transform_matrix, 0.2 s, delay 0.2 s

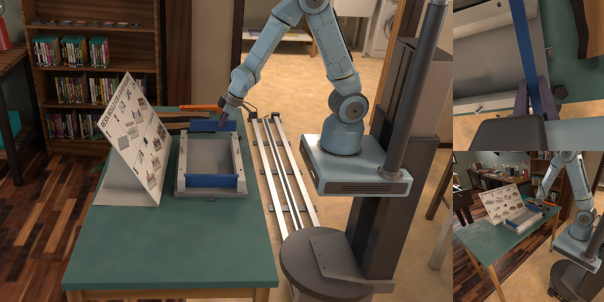R 508 -4 904, 39 0 -92, 0 -100 0, 14. Base. Camera 598 1338 1555, -7 -87 -49, -100 6 5
matrix: 0.919 0.004 0.393 0.508 0.004 -1.000 0.003 -0.004 0.394 -0.001 -0.919 0.904; gripper: 0.014
base: 0.000 0.000 0.000

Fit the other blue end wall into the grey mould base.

matrix: 0.919 0.004 0.395 0.517 0.003 -1.000 0.002 -0.003 0.395 0.000 -0.919 0.901; gripper: 0.007
